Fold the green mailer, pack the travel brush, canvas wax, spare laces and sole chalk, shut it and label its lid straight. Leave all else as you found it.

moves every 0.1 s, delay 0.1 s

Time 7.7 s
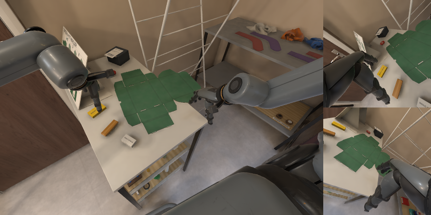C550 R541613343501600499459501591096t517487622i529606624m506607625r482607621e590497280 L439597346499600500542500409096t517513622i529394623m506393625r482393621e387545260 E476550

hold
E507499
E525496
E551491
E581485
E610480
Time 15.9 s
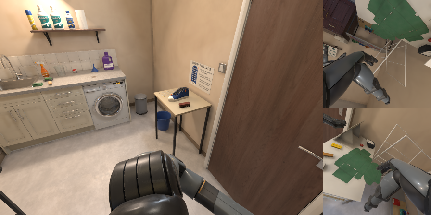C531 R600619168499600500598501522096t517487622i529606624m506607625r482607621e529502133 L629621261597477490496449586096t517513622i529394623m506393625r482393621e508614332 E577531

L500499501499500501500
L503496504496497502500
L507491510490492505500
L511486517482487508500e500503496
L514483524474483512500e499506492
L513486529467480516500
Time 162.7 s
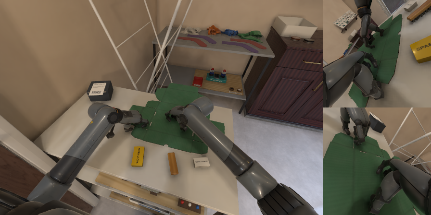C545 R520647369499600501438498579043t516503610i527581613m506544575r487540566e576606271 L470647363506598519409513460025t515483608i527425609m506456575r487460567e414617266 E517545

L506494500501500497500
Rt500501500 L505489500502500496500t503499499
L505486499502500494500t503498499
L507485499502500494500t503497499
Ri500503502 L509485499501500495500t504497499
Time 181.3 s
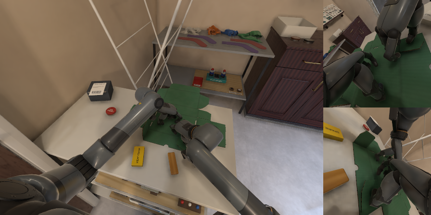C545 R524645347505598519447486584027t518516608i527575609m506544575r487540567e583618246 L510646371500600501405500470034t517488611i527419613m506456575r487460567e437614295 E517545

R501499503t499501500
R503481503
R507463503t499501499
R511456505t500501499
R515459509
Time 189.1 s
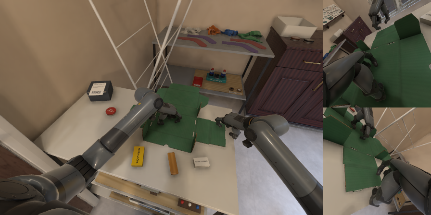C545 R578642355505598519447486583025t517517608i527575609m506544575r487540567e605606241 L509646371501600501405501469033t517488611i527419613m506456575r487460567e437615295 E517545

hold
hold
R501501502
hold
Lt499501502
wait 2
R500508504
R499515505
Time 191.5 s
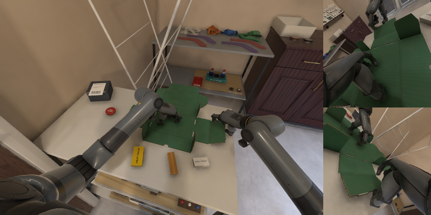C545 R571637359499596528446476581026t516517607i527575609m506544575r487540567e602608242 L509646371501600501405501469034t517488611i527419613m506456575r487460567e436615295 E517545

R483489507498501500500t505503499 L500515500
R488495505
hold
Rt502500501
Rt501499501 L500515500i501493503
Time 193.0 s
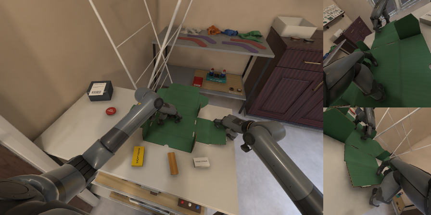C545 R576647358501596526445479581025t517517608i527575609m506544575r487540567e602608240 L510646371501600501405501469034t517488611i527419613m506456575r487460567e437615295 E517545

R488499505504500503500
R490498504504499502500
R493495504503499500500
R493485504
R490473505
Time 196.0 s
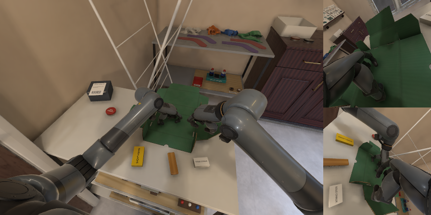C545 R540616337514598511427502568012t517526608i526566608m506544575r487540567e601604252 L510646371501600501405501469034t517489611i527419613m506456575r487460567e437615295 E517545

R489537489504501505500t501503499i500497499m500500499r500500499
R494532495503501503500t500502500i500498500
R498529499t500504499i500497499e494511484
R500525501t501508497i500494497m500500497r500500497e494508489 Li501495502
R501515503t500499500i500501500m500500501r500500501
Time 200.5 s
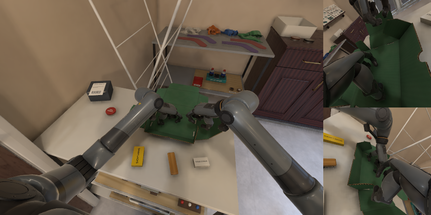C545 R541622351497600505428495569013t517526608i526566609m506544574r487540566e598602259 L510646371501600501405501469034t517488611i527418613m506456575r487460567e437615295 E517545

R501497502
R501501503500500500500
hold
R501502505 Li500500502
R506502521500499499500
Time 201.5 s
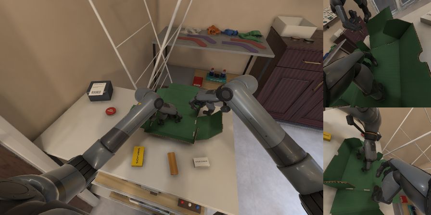C545 R547621372499600506425495566013t517526608i526566609m506544575r487540567e592593275 L510646371501600501405501469034t517488611i527418613m506456575r487460567e437615295 E517545

R513513546501499500500
R512516542501499500500t500502500i500498500 Li500501502
R509520531t501504499i500497499
R505524518t500502499i500499500
R502525509t501504499i500497499m500500499r500500499
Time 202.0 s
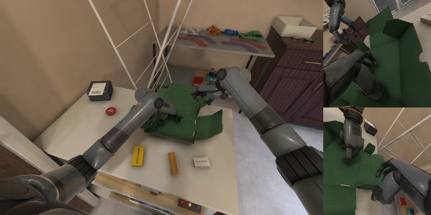C545 R553629391499600507424495564010t517528607i526564608m506544575r487540567e580583287 L510646371501600501405501469034t517488611i527419613m506456575r487460567e437615295 E517545

R501523504t500500501i500500501m500501500r500501500 Lt499500502
R501516502t500501499i500497499m500500499
Rt500498501i500501501m500500501r500500501
Rt500499500
Rt500501501i500498501
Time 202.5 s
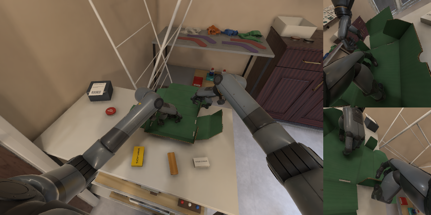C545 R553636392499600507424495564009t518528608i525564609m506544575r487540567e578584288 L510646371501600501405501469034t517488611i527419613m506456575r487460567e437615295 E517545

Rt500505500i500495500
hold
Rt500504500i500495500
Ri500495500
Rt500502500i500495500
Rt500503500i500495500
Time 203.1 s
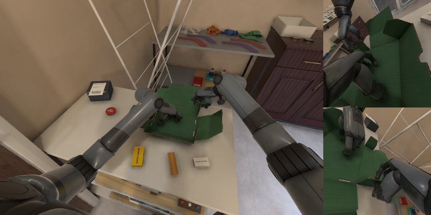C545 R554636392499600507424495564000t518534608i525556609m506544575r487540567e578584288 L510646371501600501405501469034t517488611i527419613m506456575r487460567e437615295 E517545

Rt500504500i500495500
Rt500504500
Rt500502498i500498498r500500499 Li500501501
Rt501507495i499493494m500500497r500500497
Rt502512493i499488491
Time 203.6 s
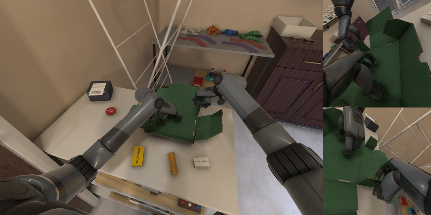C545 R554636392499600507424495564000t517536607i524552609m506544574r487540566e578584288 L510646371501600501405501469034t517488611i527419613m506456575r487460567e437615295 E517545

Rt502513493i499488491m500500497r500500497 Lt499499501
R500499500501500499500t502513493i499487491m500500497r500500497
R499496496502500498500t502512495i499488493m500500497r500500497
R498493492504500496500t502508497i500491495m500500497r500500497 Li500501501
R497492488505500495500t502510495i499489493m500500497r500500497
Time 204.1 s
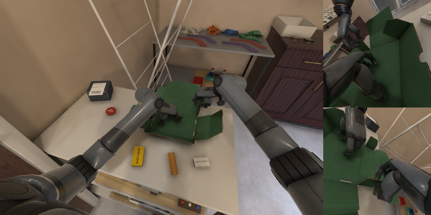C545 R553635390501599510424495564000t517538607i524552609m506544570r487540562e580586286 L510646371501600501405501469034t517488611i527419613m506456575r487460567e437615295 E517545

R495492484506501495500t503512493i499487490m500500497
R493492480507501494500t503514492i499485489m500500497r500501497
R492495478508501493500t504515490i499484487m500500497
R491497476508500493500t505517489i499483485m500500497 L497515501i500501502
R491501476508500493500t505518488i499482484m500501498r500501499
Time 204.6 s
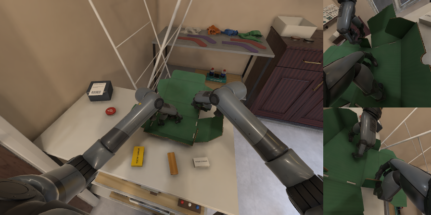C545 R550632379514596525424495564000t516538608i524551610m506544565r487541557e591598271 L510646371501600500405501470033t518488611i527420612m506456575r487460567e437615295 E517545

R491505477508501493500t505520488i498480484
R491510478506501494500r500501499 Li500499502
R492514481504500495500
R495517488 Lt497498501i500498502
R498519494499500499500
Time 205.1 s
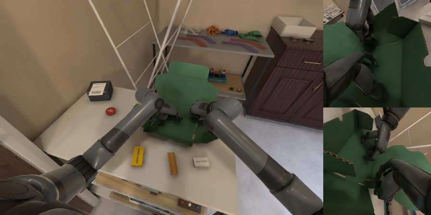C545 R546635369523590537423494564000t515539607i524551610m506545564r486543556e594605260 L510646371501600500405501470033t518488611i527420613m506456575r487460567e437615295 E517545

R500521498
R501524500 Li500498503
R503521502
hold
Lt498501501
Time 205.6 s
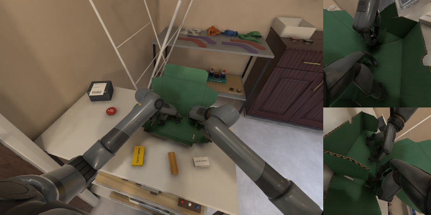C544 R545638367523590537423493564000t515538607i524551609m506545564r486543556e593607259 L510646371502600501405502469032t517486611i527419613m506456575r487460567e437615296 E517545

hold
R506515505
R506515501498503499500 Lt498502502
R506515498498505499500
R505513496497505500500 Li500498502
R504511495497505500500
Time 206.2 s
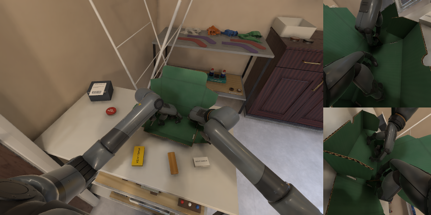C545 R545639365525590537426493567000t515538607i524551610m506545564r486543556e593609256 L510646371502600501405502469032t517487611i527420613m506456575r487460567e437615295 E517545

R503508497498504499500 Lt498502501
hold
Li500496502
hold
R501508500
R501511501 Li500495502
R501515501 L496512503t499497498i500500498
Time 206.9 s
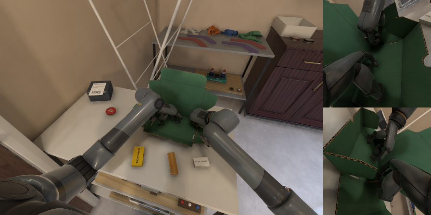C545 R546640363526590535429493570000t514539607i524552610m506545564r486543556e592610254 L510646371501600500405501469033t517488611i527420613m506456575r487460567e437615295 E517545

R502515501 L497497503t500495497i500503496
L497477502t500493498i499507497e501498504
L498459500501501500500t501489499i499512498
L496456496502503500500t500495499i499511499
L490458491503506499500i499505499
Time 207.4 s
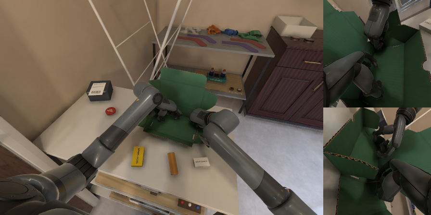C545 R546640363526590536429493570000t513538606i524551609m506545564r486543556e592610253 L509634370501600501405501470019t517479608i526429609m506456575r487460567e436613297 E517545

L483463487504509498500i500503500
L472474487505510498500t500499500
L466485491504509499500t500498500
L477494496501506500500t500496500
L492499500t501494498i500507497m500500499r500500499
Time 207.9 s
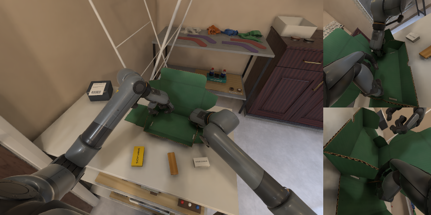C545 R546640363526590536429493570000t513538606i524551609m506545564r486543556e592610254 L496619364504600509401505485015t517477607i526433609m506456575r487460567e426612294 E517545

Lt500499500i500500499m500500501r500501500
Lt500500501i500499500m500500501r500500501
L497503501500500500500m500500501r500500501
L481504501501502500500
L466507500501504500500t500498500i500501501m500500499
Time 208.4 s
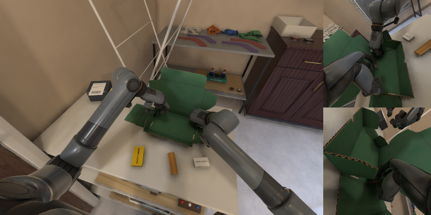C545 R546640363526590536429493570000t513538606i524551609m506545564r486543556e592610253 L494619363504600509401505487012t517474608i526434608m506456576r487460567e424612292 E517545

L469514500500503500500t500496498i500503499r500500499
L482520501500502500500t500498499i500502500
L493523502t501496499i500503499m500500499
L499522502t500500501i500499501m500500501
L500514502m500500501
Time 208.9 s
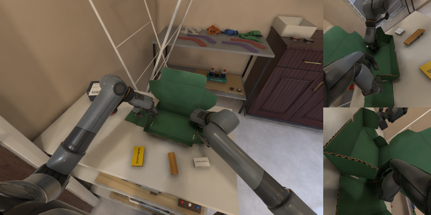C545 R546640363526590536429493570000t513538606i524551609m506545564r486543556e592610253 L483627363504599510401505491007t518471607i525437608m506456574r487460566e419613286 E517545

hold
L501502501
Lt500498500i500503500
Lt500495500i500505500
Lt500496500i500505500
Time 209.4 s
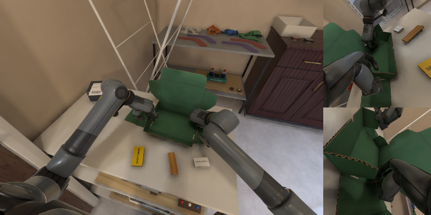C545 R546640363526590536429493570000t513538606i524551609m506545564r486543556e592610253 L483629363504599510401505491007t517471608i525437609m506456575r487460566e419613286 E517545

Li500505500
Lt500499500i500505500
Lt500498500i500505500
Lt500497500i500505500
Lt500496500i500505500
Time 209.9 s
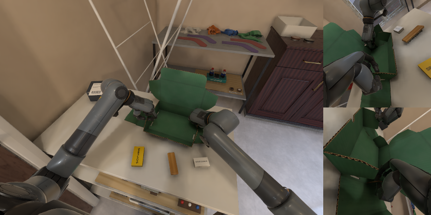C545 R546640363526590536429493570000t513538606i524551609m506545564r486543556e592610253 L483629363504599510401505491000t518466608i525444609m506456575r487460566e419613286 E517545

Lt500496500i500505500
Lt500496500
Lt501497498i500504498m500500499
Lt501489493i499510492m500500497r500500498
Lt503483489i499516487r500500497
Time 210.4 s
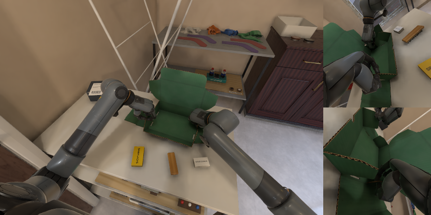C545 R546640363526590536429493570000t513538606i524551609m506545564r486543556e592610253 L483629363504599510401505491000t517463608i524448610m506456574r487460566e419613286 E517545

Lt504481488i499518485m500500497
L500501502t504481488i499519485m500500497r500500497
L502502506499494500500m500500497r500500497e506503500
L504504512497489500500m500500497
L507508520493490500500m500500497r500500497
L510512526491493499500
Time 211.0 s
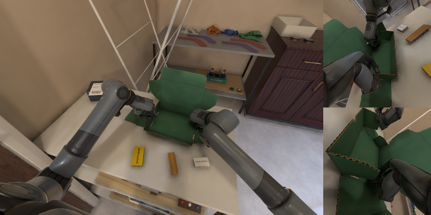C545 R546640363526590536429493570000t513538606i524551609m506545564r486543556e592610254 L484630366504600507402506481000t515462607i524449609m506456569r487460561e422614288 E517545

L510517526490495498500m500500497r500499497
L508518521492497498500
L505518514494499499500t508481489m500500497r500499498
L503517508495500499500
L502517506496500499500
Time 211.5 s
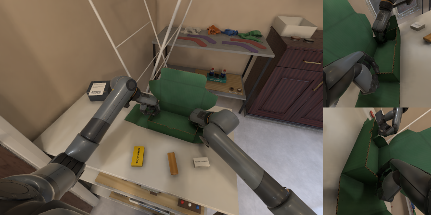C545 R546640363526590536429493570000t513538606i524551609m506545564r486543556e592610254 L488636375507599493404505474000t513462607i524449609m506456565r487459557e429611297 E517545

L502520506496500499500t508481489m500499499r500498499
L501520506
hold
L501515503
L501514503
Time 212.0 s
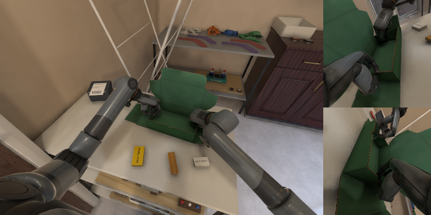C544 R546640364526590536429493570000t513538606i524551609m506545564r486543556e592610254 L488638377509599490404506474000t512462606i524450608m506455564r486457555e430611299 E517545

Rt506515492i499485489
R502508501t502505498i500494497 L500512502498501501500
R502504501t500499500i500501500 L500512502
R502503502t500498500i500501500
R501502502t500498500i500502500
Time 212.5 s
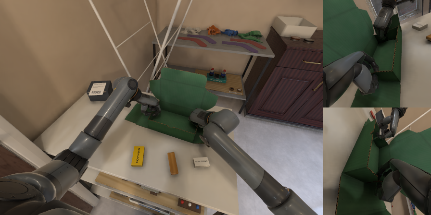C545 R546640363526590534429494570000t513537607i524552610m506545564r486543556e592610254 L488639377509599489404506474000t512462606i524450608m506455564r486457556e430611298 E517545

R501502503t500497500i500502500
R501498503t500498500
R500482502t501493501i501509499m500499503r500499503
R501465502t502488501i501514499m500500506r500498506
R503458500499500502500t503488502i501514500m500500506r500498508
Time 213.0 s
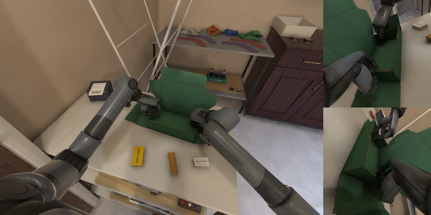C545 R546634363527590534429495570003t513532607i525558609m506544565r487542558e594608256 L488639377509599489404506474000t512462606i524450608m506455564r486457556e430610298 E517545

R507457497499499504500t503499500i500502500m500500506
R515461491498498508500t502498500i500502500m500500505r500500504
R524468484497498512500t501493501i500506500m500499504
R530474480497498515500t501488503i501514502m500500503r500500502
R532479479497497517500t500497501i500502500
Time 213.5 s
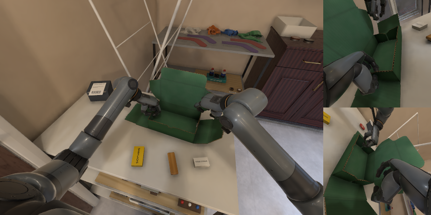C545 R554613357513594532429486569020t517521609i526570609m506544574r487540566e603603251 L488639377509599489404506474000t512462606i524450608m506455564r486457556e430610298 E517545

R533489479497496517500t500497498i500503499m500500501
R532499480499496517500t500493504i500505503
R531508481501496517500t500487511i501513511
R531515482502495517500t500483514i501515515
R532519483502495516500t500482510i501517511
